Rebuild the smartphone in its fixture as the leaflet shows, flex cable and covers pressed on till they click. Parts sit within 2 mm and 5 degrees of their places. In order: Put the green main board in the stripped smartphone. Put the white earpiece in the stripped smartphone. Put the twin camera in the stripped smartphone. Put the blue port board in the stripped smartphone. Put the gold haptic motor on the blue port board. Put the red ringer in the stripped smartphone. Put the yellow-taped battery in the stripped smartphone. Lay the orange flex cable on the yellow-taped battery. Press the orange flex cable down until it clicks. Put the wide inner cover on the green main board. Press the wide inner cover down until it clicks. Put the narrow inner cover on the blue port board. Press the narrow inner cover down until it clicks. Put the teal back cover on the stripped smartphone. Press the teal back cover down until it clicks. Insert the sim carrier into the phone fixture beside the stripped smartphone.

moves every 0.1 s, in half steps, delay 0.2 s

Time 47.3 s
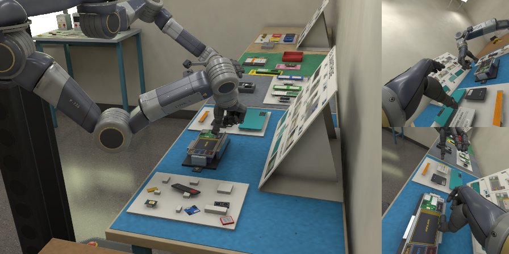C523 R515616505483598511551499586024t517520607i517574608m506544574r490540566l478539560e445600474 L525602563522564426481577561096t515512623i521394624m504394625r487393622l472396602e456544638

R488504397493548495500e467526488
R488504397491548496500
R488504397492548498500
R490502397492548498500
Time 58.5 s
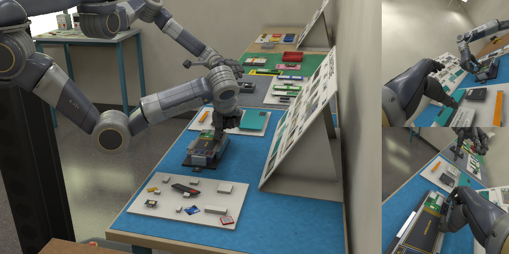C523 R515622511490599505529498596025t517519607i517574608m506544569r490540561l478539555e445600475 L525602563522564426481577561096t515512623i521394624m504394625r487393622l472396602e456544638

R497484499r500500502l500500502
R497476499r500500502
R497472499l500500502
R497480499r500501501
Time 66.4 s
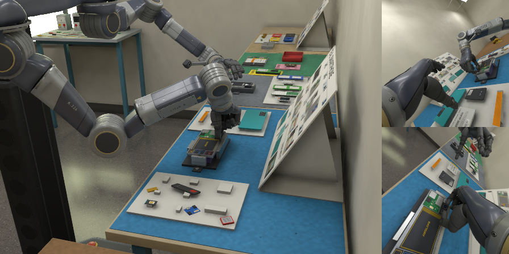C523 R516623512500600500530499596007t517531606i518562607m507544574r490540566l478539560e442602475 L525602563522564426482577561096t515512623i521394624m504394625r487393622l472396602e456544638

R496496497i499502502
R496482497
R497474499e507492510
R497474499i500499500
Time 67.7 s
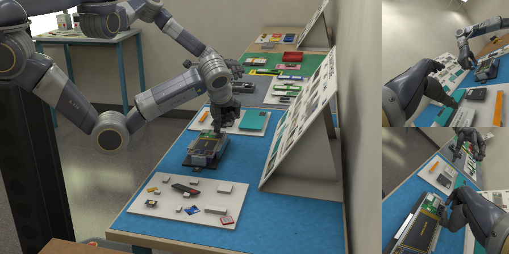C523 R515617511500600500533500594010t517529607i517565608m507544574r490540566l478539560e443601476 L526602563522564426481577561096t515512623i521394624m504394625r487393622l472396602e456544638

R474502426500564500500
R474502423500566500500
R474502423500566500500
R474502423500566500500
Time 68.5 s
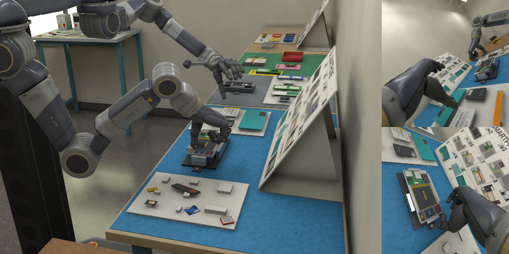C523 R507617480500600501595500533019t517523606i517571607m507544574r490540566l478539560e424614472 L525602563522564426482577561096t515512623i521394624m504394625r487393622l472396602e456544638

R474502423498564501500
R475502425498564501500
R475502425500566500500
R474502423500566500500
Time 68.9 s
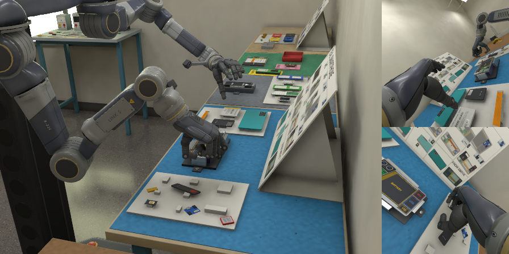C523 R502617463500600500599500483019t517523606i517571607m507544574r490540566l478539560e418617472 L525602563522564426482577561096t515512623i521394624m504394625r487393622l472396602e456544638

R474502423500564500500
R475504425498564501500
R475504425498566501500
R475506427500562500500
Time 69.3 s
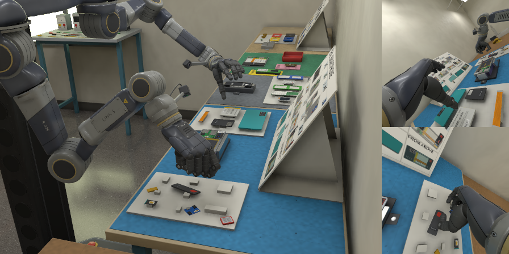C523 R497618446501600501578500438019t517523606i517571607m507544574r490540566l478539560e417617472 L525602563522564426481577561096t515512623i521394624m504394625r487393622l472396602e456544638

R481518444500546500500
R488530465500530500500
R493534483500514500500
R495530496
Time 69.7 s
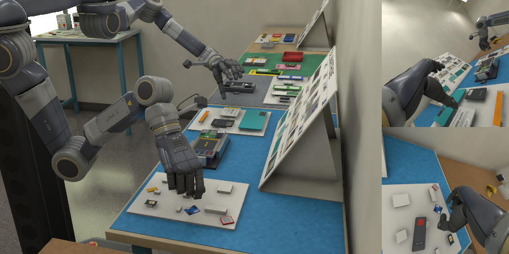C523 R493620431501600500544500410019t517523606i517571607m507544574r490540566l478539560e420616471 L526602563522564426481577561096t515512623i521394624m504394625r487393622l472396602e456544638

R497520499
R498510501
R498504501500500500500
hold
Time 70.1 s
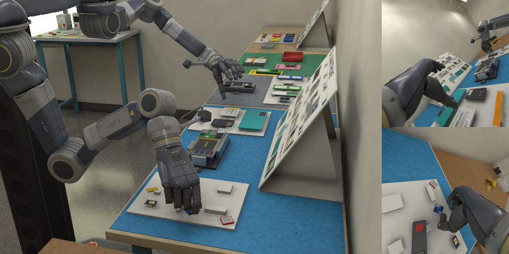C523 R492626429501600500538500408019t517523606i517571607m507544574r490540566l478539560e417617471 L525602563522564426482577561096t515512623i521394624m504394625r487393622l472396602e456544638

hold
hold
R497506499
R497514499
R497516499
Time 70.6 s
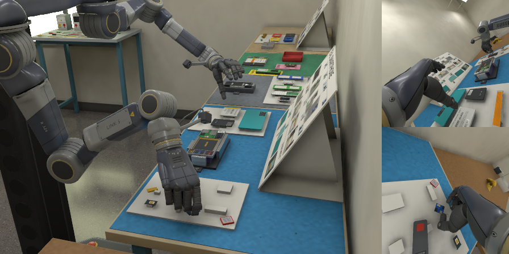C523 R492627429500600500538500408019t517523606i517571607m507544574r490540566l478539560e417617471 L525602563522564426481577561096t515512623i521394624m504394625r487393622l472396602e456544638

R497512499
hold
hold
hold
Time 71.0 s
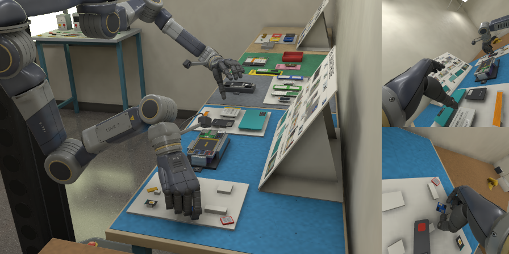C523 R492630429500600500538500408019t517523606i517571607m507544574r490540566l478539560e415618471 L525602563522564426481577561096t515512623i521394624m504394625r487393622l472396602e456544638

Rt500505500i500495500
hold
hold
Ri500495500
Rt500501500
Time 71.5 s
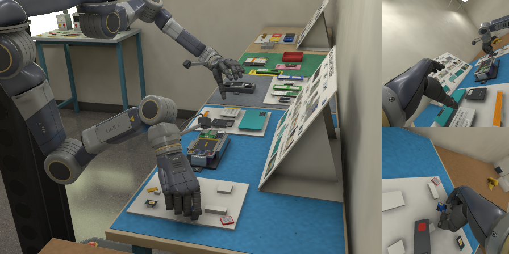C523 R492630429500600500538500408014t517526607i517567607m507544574r490540566l478539560e415618471 L525602563522564426481577561096t515512623i521394624m504394625r487393622l472396602e456544638

Rt500502500i500495500
Rt500499500i500499500
Rt500501499i500497499m500499499r500500499l500500499
Rt500503498i501497498m500500497r500500497l501500497
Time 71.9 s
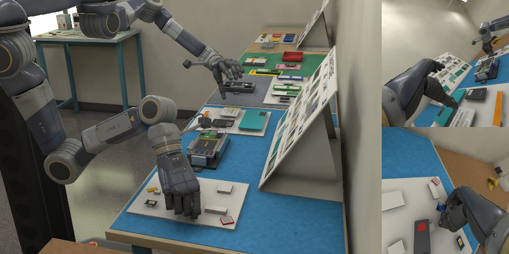C523 R492630429501600500538500408011t517528607i518564608m507544574r490540566l478539560e415618471 L525602563522564426481577561096t515512623i521394624m504394625r487393622l472396602e456544638

Rt500504498i501495498m500500497
R497496499m500500497r500500497l501501497
R497490499m500500497r500500497l501500498
R499484498m500500497r500500497l500500498
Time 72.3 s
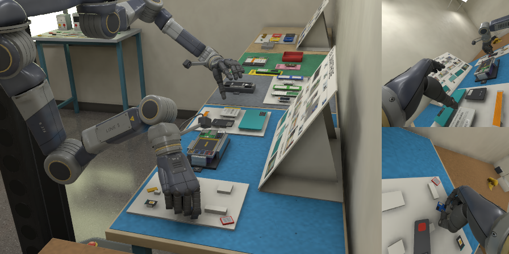C523 R492630429500600500538500408010t518529606i518564608m507544571r490540563l479539557e415618471 L525602563522564426481577561096t515512623i521394624m504394625r487393622l472396602e456544638

R499478498m500500497r500500497l500500498
R497480499
R497488499m500500497r500501498l500501498
hold
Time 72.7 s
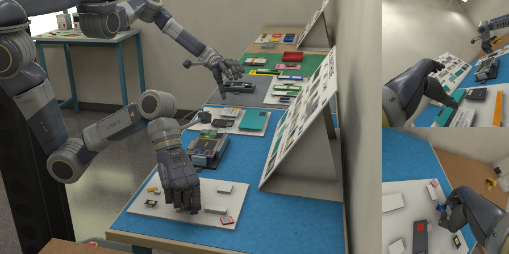C523 R492626429501600500538500408010t518529606i518564608m507544567r490540560l479540554e417617471 L525602563522564426481577561096t515512623i521394624m504394625r487393622l472396602e456544638

hold
Rm500501499r499501499l500501499
hold
hold
R497502499
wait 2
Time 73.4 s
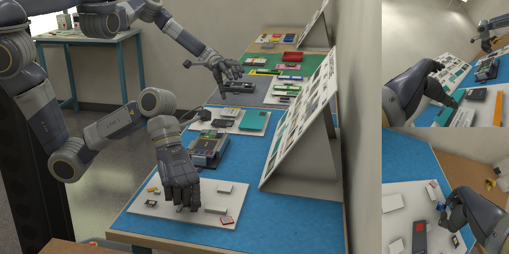C523 R492626429500600500538500408010t518529606i518564608m507545565r490542558l478541552e418617471 L525602563522564426481577561096t515512623i521394624m504394625r487393622l472396602e456544638

hold
Rr500501499l501499501
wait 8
R498474501
R499450503500498500500
R503450514498482501500
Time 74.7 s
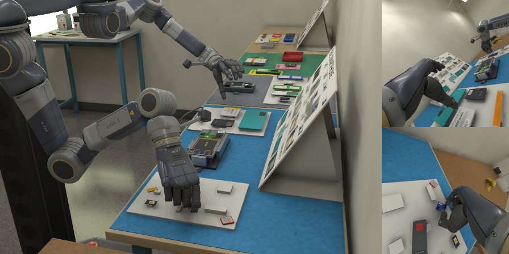C523 R492626429500600500538500408010t518529606i518564608m507545565r490542557l479540553e417617471 L525602563522564426481577561096t515512623i521394624m504394625r487393622l472396602e456544638

R504464529498462501500
R507480542497446499500
R508492548497438499500
R507498551497436499500
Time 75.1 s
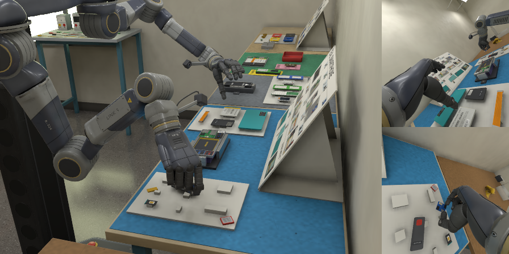C523 R493617433500600499551499414010t518529606i518564608m507545565r490542557l479540553e421615471 L526602563522564426481577561096t515512623i521394624m504394625r487393622l472396602e456544638

R508500553499436498500
R508500553499436498500
R510500552499436498500
R510500552499436498500
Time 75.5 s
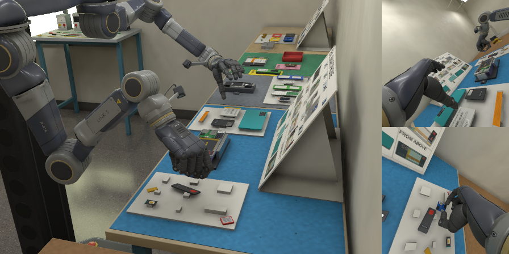C523 R495616445501600497585497448010t518529606i518564608m507545565r490542557l479540553e416617470 L525602563522564426482577561096t515512623i521394624m504394625r487393622l472396602e456544638

R508498553498436496500
R507498551500434496500
R507500551501434497500
R509500550501436497500e522494499
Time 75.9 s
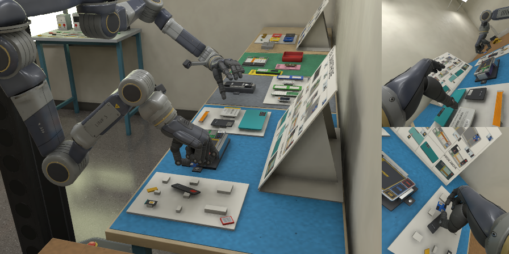C523 R497616456504600497600496494010t518529606i518564608m507545565r490542557l479540553e414618469 L525602563522564426481577561096t515512623i521394624m504394625r487393622l472396602e456544638

R510500552501436497500e528492501
R510498552501436497500
R509498550501436497500
R509500550503436496500
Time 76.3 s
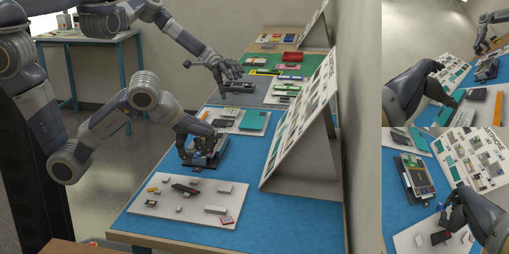C523 R499616468507600500590494542010t518529606i518564608m507545565r490542557l479540553e418617469 L525602563522564426481577561096t515512623i521394624m504394625r487393622l472396602e456544638

R509500550503436496500
R507502546501436497500
R506506540501444497500
R503516526501466497500
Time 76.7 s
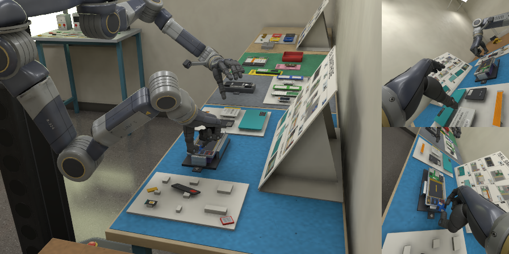C523 R502616480508600504559492580010t518529606i518564608m507545565r490542557l479540553e426613467 L525602563522564426481577561096t515512623i521394624m504394625r487393622l472396602e456544638

R499524512502488499500
R497522504
R497512499
hold
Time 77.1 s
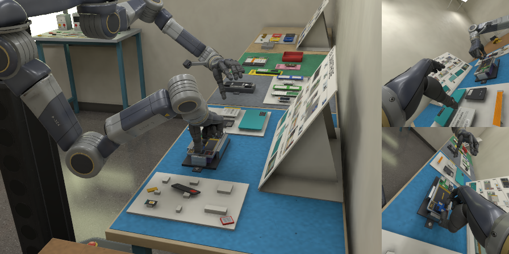C523 R503619486508599507535491593010t518529606i518564608m507545565r490542557l479540553e430611467 L526602563522564426481577561096t515512623i521394624m504394625r487393622l472396602e456544638

hold
hold
R499502498
R499506498501500497500
R497506499
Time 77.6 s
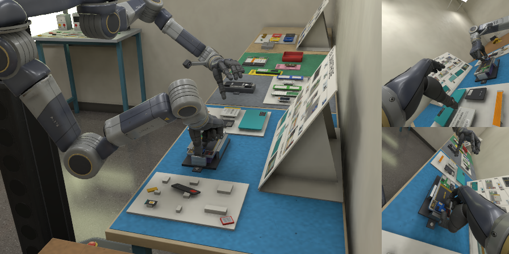C523 R503621486508599507535491593010t518529606i518564608m507545565r490542557l479540553e429612467 L526602563522564426481577561096t515512623i521394624m504394625r487393622l472396602e456544638

R497504499
hold
R497502499
R496500497
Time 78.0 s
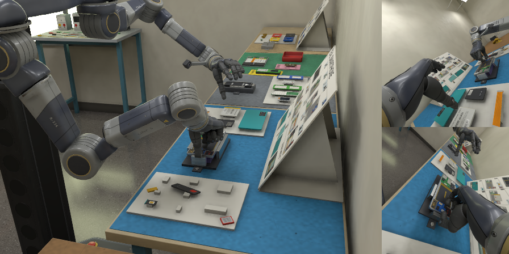C523 R503622486509599507535490593010t518529606i518564608m507545565r490542557l479540553e428612467 L525602563522564426481577561096t515512623i521394624m504394625r487393622l472396602e456544638

R494500497
hold
R495500498
R496498497496500502500
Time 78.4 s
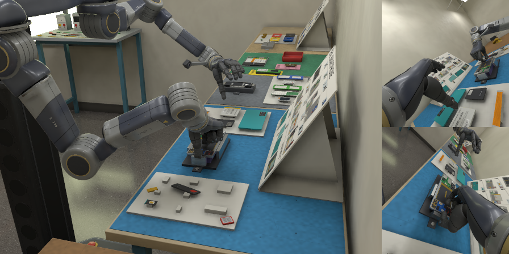C523 R502623486509599507535490593010t518529606i518564608m507545565r490542557l479540553e428612467 L525602563522564426481577561096t515512623i521394624m504394625r487393622l472396602e456544638

R497498499493500504500
R497500499493500504500
R497500499493500504500
hold
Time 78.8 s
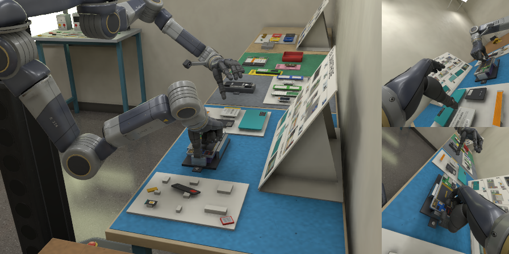C523 R502623486507600504535494593010t518529606i518564609m507545565r490542557l479540553e429612467 L526602563522564426481577561096t515512623i521394624m504394625r487393622l472396602e456544638

R497498499498502501500
hold
hold
Rt500502499i501496498
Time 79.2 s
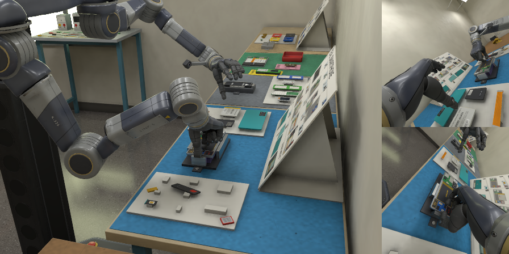C523 R502623486505600501536497593010t518529606i518564609m507545565r490542557l479540553e429612467 L526602563522564426481577561096t515512623i521394624m504394625r487393622l472396602e456544638

Rt500501499i500498499
Rt500499500i500501500
Rt500497500i500502500
Rt500496501i500504500
Rt499496500i499506499m500499503r500500502l500500502
Ri499504499m500499505r500499504l500498503
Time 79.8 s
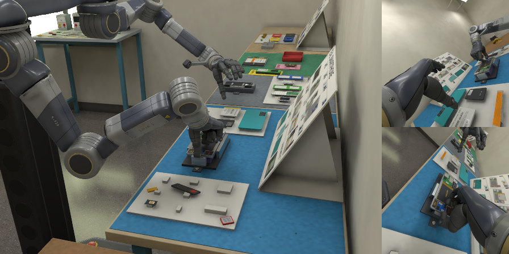C523 R502623486505600501536497593012t518528606i518565609m507545565r490542557l479540553e429612467 L525602563522564426482577561096t515512623i521394624m504394625r487393622l472396602e456544638

Rm500500506l501498503
Rt500499500m500500506l501498503
R499492498r500500502l500500502
R497482499r500500502l500500502
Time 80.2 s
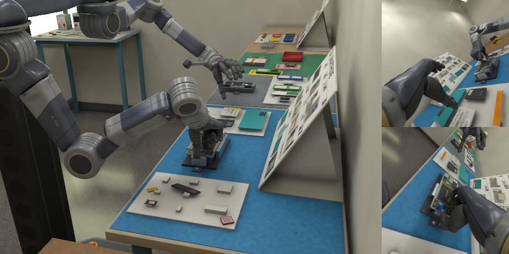C523 R502623486505600501536497593018t517524606i517570608m507544569r490541561l479539555e429612467 L525602563522564426481577561096t515512623i521394624m504394625r487393622l472396602e456544638

R497474499m500500501r500500502
R497472499r500500502l501500501
R497482499r500500502l500501501
hold
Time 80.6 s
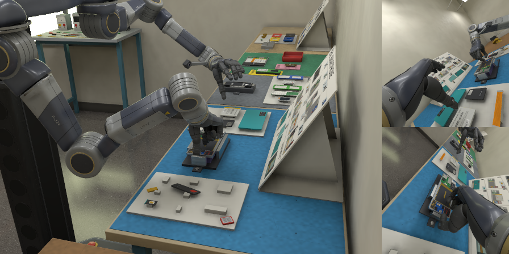C523 R502619486505600501536497593018t517524606i517570608m507544573r490541563l479538558e431611467 L525602563522564426481577561096t515512623i521394624m504394625r487393622l472396602e456544638

Rr500499501l500501501
Rr500499501
R495498496
R487492489500506500500
R476490477501516502500
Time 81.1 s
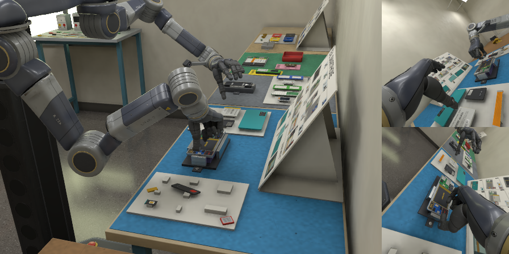C523 R502617486505600501536497593018t517524606i517570608m507544574r490541565l479539559e432610467 L525602563522564426481577561096t515512623i521394624m504394625r487393622l472396602e456544638

R458494456501532502500
R440502439499544503500
R431506430499548503500
R431506430500550504500
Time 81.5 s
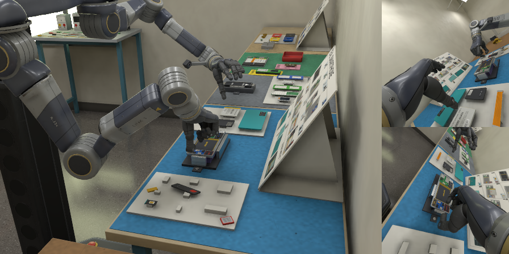C523 R497616481505600501548497588018t517524606i517570608m507544574r490540566l479539559e427613466 L526602563522564426481577561096t515512623i521394624m504394625r487393622l472396602e456544638

R431506430500550504500
R433508430502550504500
R435508435502548504500
R444512442499544503500
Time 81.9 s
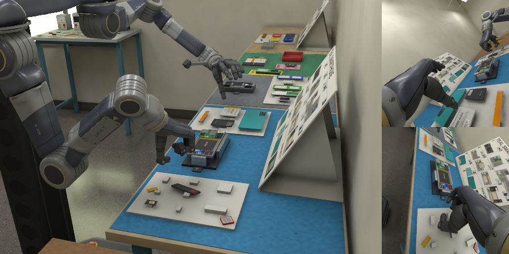C523 R483617465502600499577499564018t517524606i517570608m507544574r490540566l479539559e412618467 L525602563522564426482577561096t515512623i521394624m504394625r487393622l472396602e456544638

R461524462499528503500
R479536482501512502500
R492534493
R498526496
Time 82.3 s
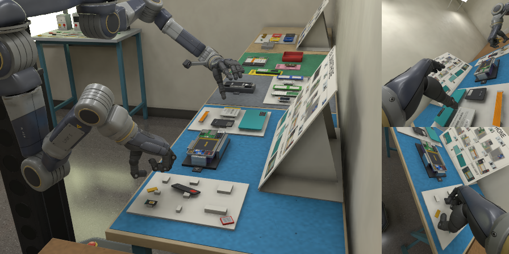C523 R471621453501600500593500537018t517524606i517570608m507544574r490540566l479539559e400621469 L525602563522564426482577561096t515512623i521394624m504394625r487393622l472396602e456544638

R499516498
R497508499
hold
hold
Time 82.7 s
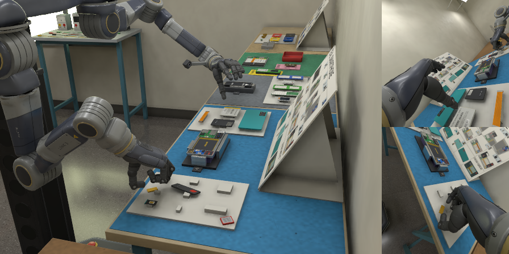C523 R471627452500600500593500536018t517524606i517570608m507544574r490540566l479539559e395621470 L526602563522564426481577561096t515512623i521394624m504394625r487393622l472396602e456544638

hold
R499506498
R497514499
R498516501
R498512501
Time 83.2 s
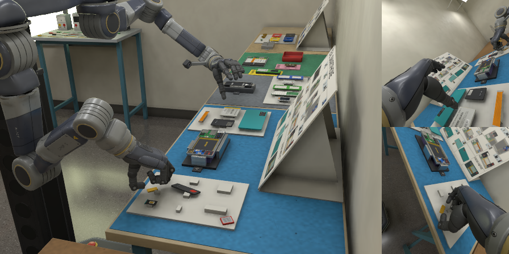C523 R471628452500600500593500536018t517524606i517570608m507544574r490540566l479539559e394621471 L525602563522564426481577561096t515512623i521394624m504394625r487393622l472396602e456544638

hold
hold
hold
Rt501505500i501495500
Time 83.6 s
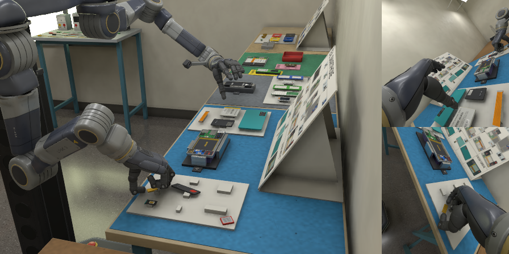C523 R471630452500600500593500536018t517524606i517570608m507544574r490540566l479539559e392621471 L525602563522564426481577561096t515512623i521394624m504394625r487393622l472396602e456544638

hold
Ri500495500
Rt500502500i500495500
Ri501495500
Rt499498500i500499500
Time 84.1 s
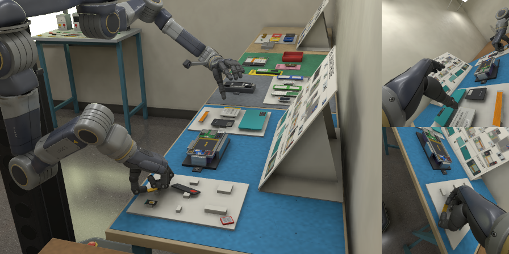C523 R471630452500600500593500536011t518528606i518565608m507544574r490540566l479539559e392621471 L525602563522564426481577561096t515512623i521394624m504394625r487393622l472396602e456544638

Rt500501498i501498498m500500499r500500499l500500499
Rt500503498i500498498m500500497r500500497l501500497
R499496498t500504499i500495499
R499490498m500500497r500500497l501500497
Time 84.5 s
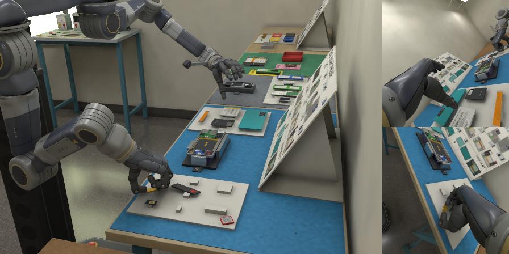C523 R471630452500600500593500536011t517527606i518563608m507544574r490540566l479539559e392621471 L525602563522564426481577561096t515512623i521394624m504394625r487393622l472396602e456544638

R497484499i501494498m500500497r500500497l500500498
R497478499m500500497l500500498
R497480499m500500497r500500497l500500498
hold
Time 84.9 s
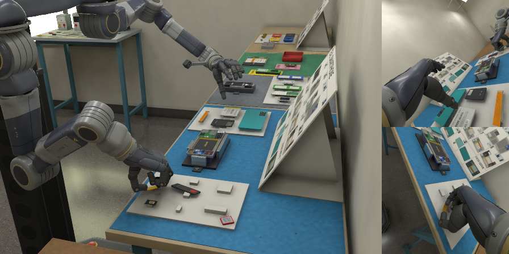C523 R471628452500600500593500536010t517528607i518564609m507544569r490540561l479539555e395621471 L525602563522564426481577561096t515512623i521394624m504394625r487393622l472396602e456544638

R496498497500502500500m500500497r500501498l500501498
hold
R499498498500500500500
Rm500501499r500501499l500501499
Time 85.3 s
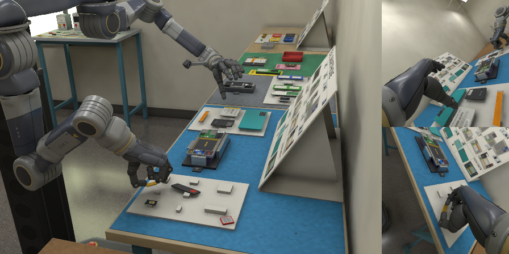C523 R470626452500600500593500535011t517528607i518563608m507544566r490540559l479540553e395621470 L525602563522564426481577561096t515512623i521394624m504394625r487393622l472396602e456544638

hold
Rl501499500
R497500499l501499501
hold
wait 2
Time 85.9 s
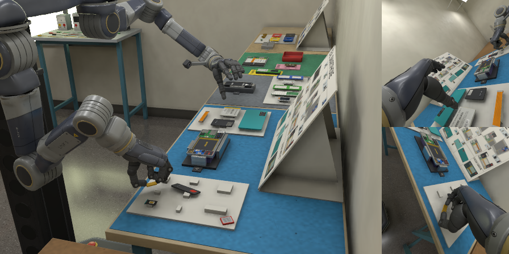C523 R471626452500600500593500535011t517528607i518563608m507545564r490542558l479540553e396621470 L525602563522564426481577561096t515512623i521394624m504394625r487393622l472396602e456544638

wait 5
R498472501
R503448505500496500500
R520450528501478497500
R537466557503460496500
R551482577502446495500
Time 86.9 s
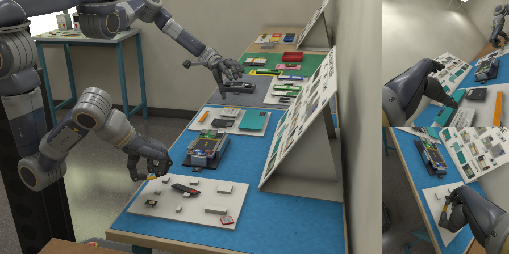C523 R471620453500600500593500537011t517528607i518563608m507545564r490542558l479540553e400621469 L525602563522564426482577561096t515512623i521394624m504394625r487393622l472396602e456544638

R557494585502438495500e558484498
R559500589504434495500e563480503
R559500589506436494500
R553500581506442494500
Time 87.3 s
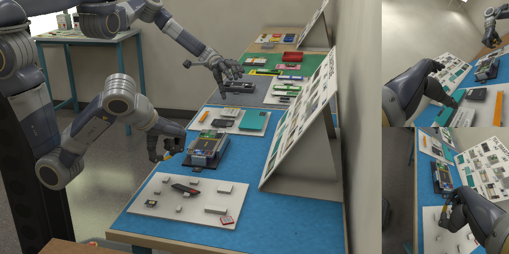C523 R482616468503600501573497569011t517528607i518563608m507545564r490542558l479540553e413618467 L526602563522564426481577561096t515512623i521394624m504394625r487393622l472396602e456544638

R545504567504450495500
R527516542503468496500
R509526518504488498500
R501522502502498499500
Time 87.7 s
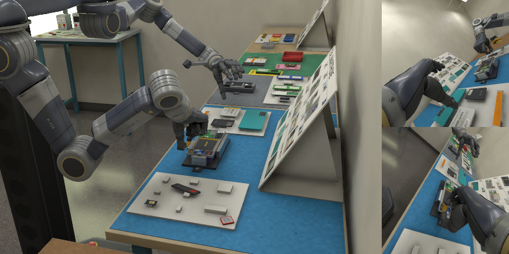C523 R493616487504600506536493593011t517528607i518563608m507545564r490542558l479540553e426613467 L526602563522564426481577561096t515512623i521394624m504394625r487393622l472396602e456544638

R499512498
R497506499
R497502499
hold
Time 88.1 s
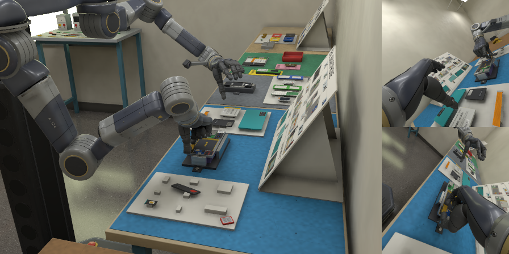C523 R495621489504600508530492595011t517528607i518563608m507545564r490542558l479540553e426613468 L525602563522564426482577561096t515512623i521394624m504394625r487393622l472396602e456544638

hold
hold
R496502497498500496500
R496504497498500492500
R497506499
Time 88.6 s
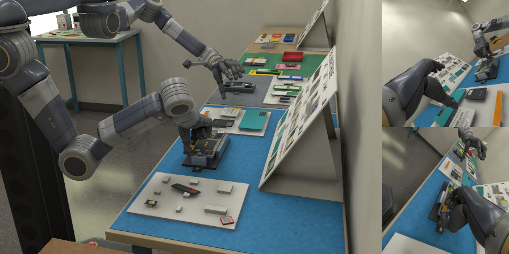C523 R495621489504600508530492595011t517528607i518563608m507545564r490542558l479540553e426613468 L525602563522564426481577561096t515512623i521394624m504394625r487393622l472396602e456544638

R497506499499500498500
hold
hold
hold
